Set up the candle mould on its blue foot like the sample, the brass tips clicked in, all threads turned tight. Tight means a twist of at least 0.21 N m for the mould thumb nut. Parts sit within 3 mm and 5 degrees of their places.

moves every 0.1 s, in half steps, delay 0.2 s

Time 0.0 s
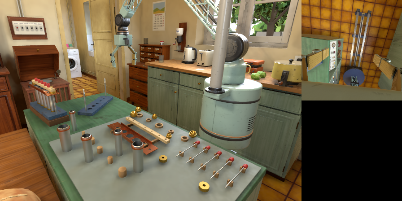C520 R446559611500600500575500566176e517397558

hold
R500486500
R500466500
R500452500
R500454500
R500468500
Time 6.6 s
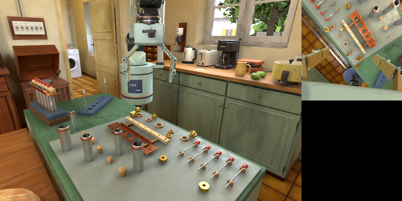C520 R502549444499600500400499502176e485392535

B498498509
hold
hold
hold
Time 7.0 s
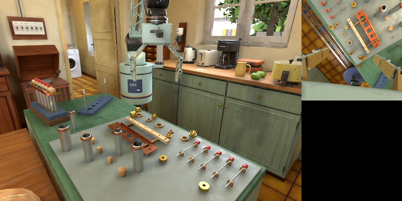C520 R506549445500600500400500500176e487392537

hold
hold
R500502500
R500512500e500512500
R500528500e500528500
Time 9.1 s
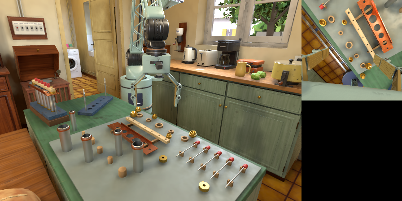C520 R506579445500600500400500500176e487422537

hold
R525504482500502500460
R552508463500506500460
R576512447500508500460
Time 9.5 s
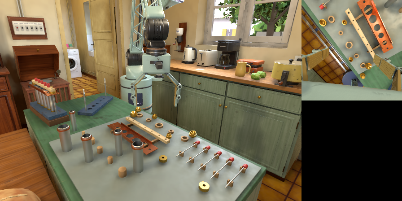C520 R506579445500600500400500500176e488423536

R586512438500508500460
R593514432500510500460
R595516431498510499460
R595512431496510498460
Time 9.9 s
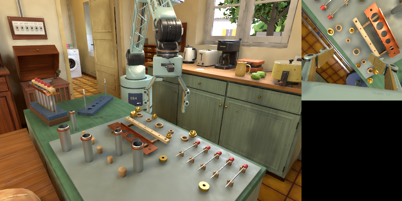C520 R522581433499600501400499506136e498434527

R590514435496508498460
R572524447496506498460
R549530464495504496460
R525520480495502496466
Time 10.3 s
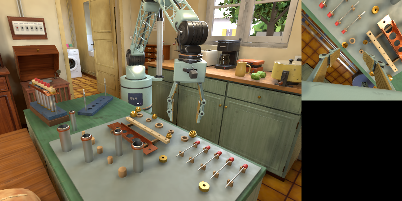C520 R541584420498600502401498513086e509449518

hold
hold
hold
R498516499
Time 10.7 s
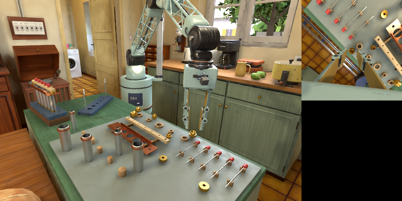C520 R546587416499600501401499514045e511452516

R498530499
R500536500
R500528500
R500516500
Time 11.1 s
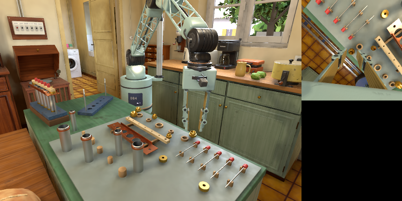C520 R546591416500600500401500514045e511453515

hold
hold
R500500500500500500470
hold
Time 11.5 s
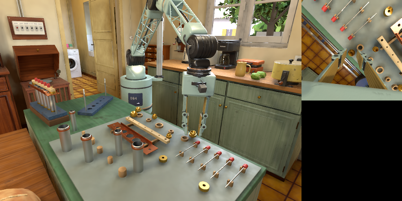C520 R546594416500600500401500514045e511454514

R500500500
hold
hold
hold
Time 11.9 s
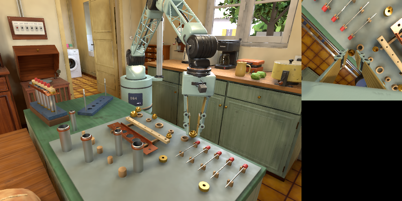C520 R546594416500600500401500514024e511454514

hold
hold
R500482500
R494464504
R466452525
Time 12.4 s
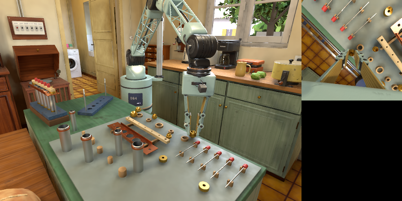C520 R546594416500600500401500514024e511454515

R432458550500502500500
R405466569
R393476577
R389486580
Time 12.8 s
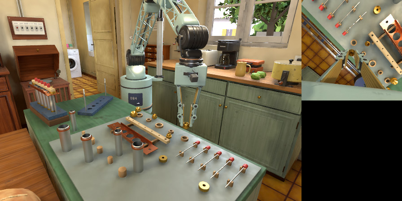C520 R533585425501600498401501515024e503439523

R389488580506502502500
R387490579
R387490579
R387492581
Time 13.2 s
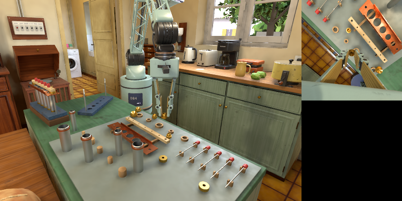C520 R510582442502600498401502516024e489425535

R387494581505502504500
R389498580
R389500580
R387502579
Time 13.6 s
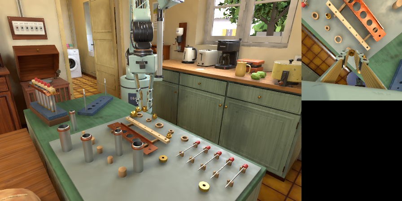C520 R486581459501600498401502517024e476414545

R387504579
R387504579505502504500
R387506581
R387508579
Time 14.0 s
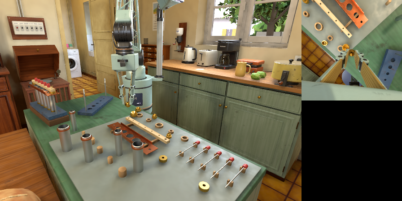C520 R463582476501600498402502517024e464408554

R387512579503502503500
R387514579
R388516577
R391516576
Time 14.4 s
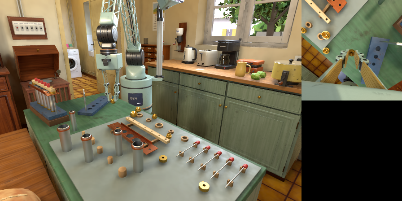C520 R439584493502600498402502518024e451404562

R396516574
R417520559
R443522539505502504500
R471516518
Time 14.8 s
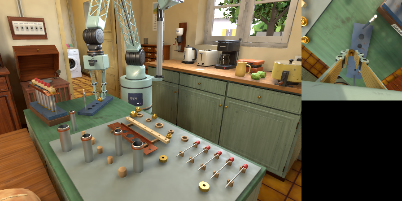C520 R419588508502600498402502519024e438403568

hold
hold
hold
hold
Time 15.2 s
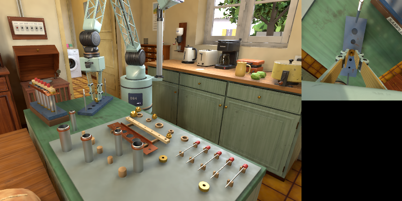C520 R415590510500600500402500519024e437404567

hold
R499508497
R499518497
R499522497
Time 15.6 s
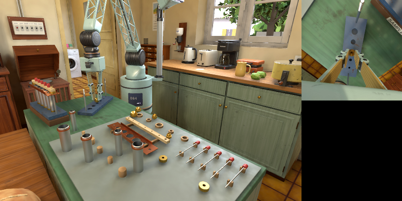C520 R415590510500600500402500519024e436404566

R500520500
R498524499
R498528499
R500526500
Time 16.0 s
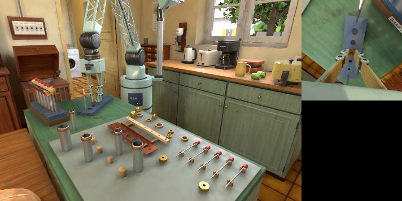C520 R415593510500600500402500519024e435405564

hold
hold
R498508499
R498498499
R500496500
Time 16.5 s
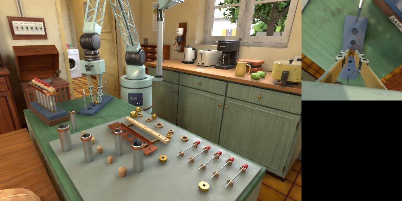C520 R415594510500600500402500519024e435406563

hold
hold
R498498499
R498500499499500502513
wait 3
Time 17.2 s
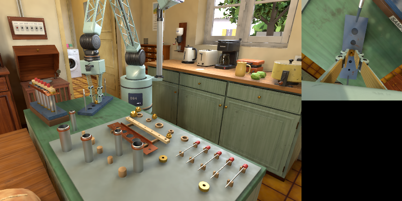C520 R415594510500600500402500519024e435406563

hold
hold
hold
hold
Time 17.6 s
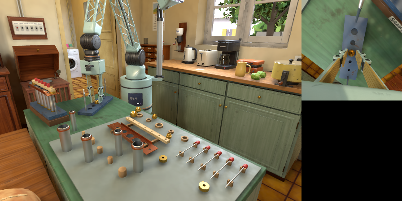C520 R415594510500600500402500519037e435406563

R500482500
R506464496500500500488
R533458473500502500500
R561468441500504500500
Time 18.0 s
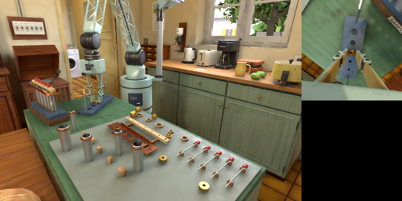C520 R415590510499600500402500519037e437404566

R586482419500506500500
R595492412501508498500
R599500407499508497500
R599502407499508497500
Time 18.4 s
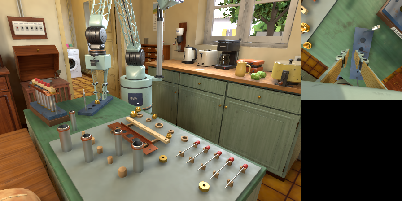C520 R431585495498600500403498524025e447405562

R601500408497508497500
R601502408497508497500
R601500408497508497500
R599502407497508497500
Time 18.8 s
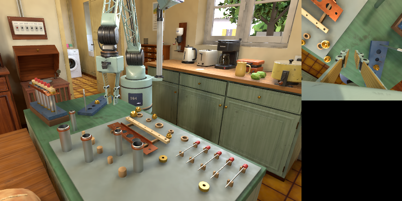C520 R451585476498600501405498530025e459410551

R599500407496508494500
R599502407495508496500
R598502409495508496500
R601502408497508497500
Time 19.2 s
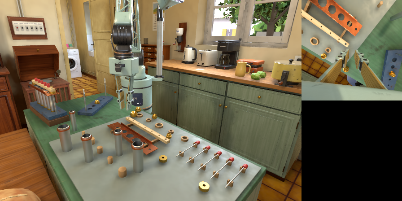C520 R472584456498600501407498536025e470418540

R599500407497508497500
R599502407495508496500
R599502407495508496500
R599502407495508496500
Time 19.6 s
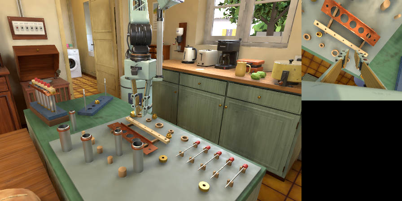C520 R493584437498600502409498541025e481429529

R598504409496506498500
R592504414496506498500
R571514432495506496500
R547524454495504496500
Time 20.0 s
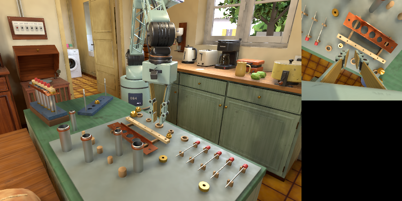C520 R513584418498600502411497546025e493443518

R523518477
hold
hold
hold
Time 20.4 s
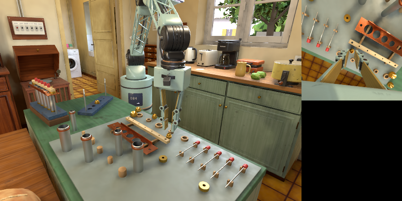C520 R520587412499600501412499548025e496449514

hold
hold
R500516500
R500532500
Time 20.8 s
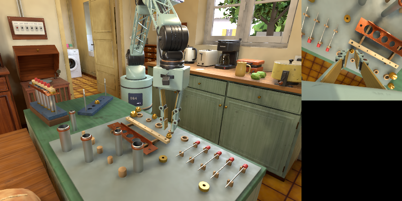C520 R519587412500600500412500548025e496448514

R500538500
R500530500
R500516500
hold
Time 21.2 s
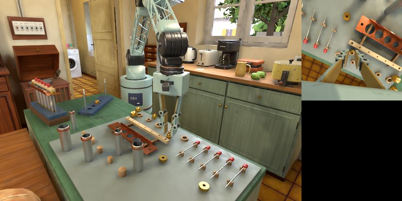C520 R519594412500600500412500548025e496451512

hold
R500500500500500500483
hold
hold
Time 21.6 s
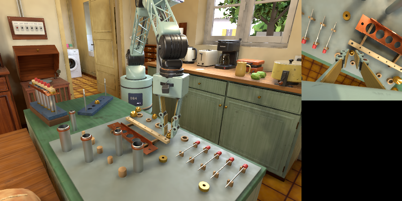C520 R519595412500600500412500548025e496451512

hold
hold
hold
hold
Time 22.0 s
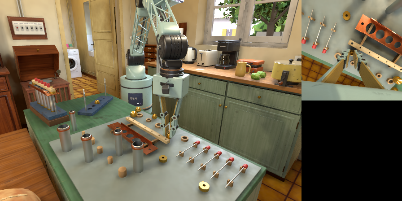C520 R519595412500600500412500548016e496451512

hold
R500482500
R496464505
R474452532500498500500
R446456562500496500500
R427466587500494500500
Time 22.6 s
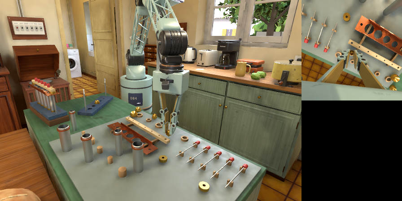C520 R518589414500600500412500547016e495446515

R418476598503492499500
R414486603504492502500
R414488603506494502500
R416490604507494503500
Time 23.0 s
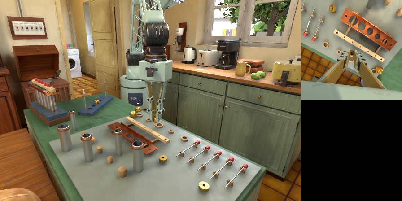C520 R501583434501600497409502542016e484428530

R414492603507492503500
R414492603506492502500
R414496603506492502500
R414498603506494502500
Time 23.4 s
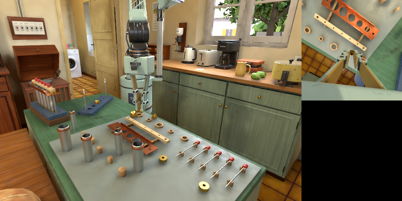C520 R483582456501600498407502538016e474416543

R413500600505494504500
R412500602505492504500
R414502603506492502500
R414506603506492502500
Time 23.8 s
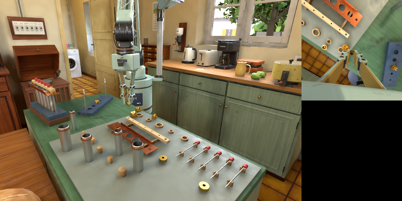C520 R463581481501600498405501532016e465407556

R415508601506492502500
R415510601505494504500
R414510603505494504500
R414512603503492503500
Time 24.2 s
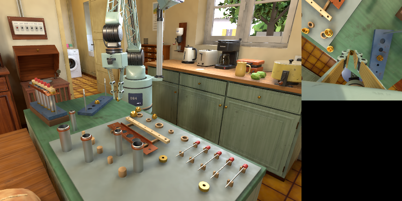C520 R447583499501600499404502527016e455401567

R415514601503492503500
R416516599505494504500
R422518593505494504500
R440522572505494504500
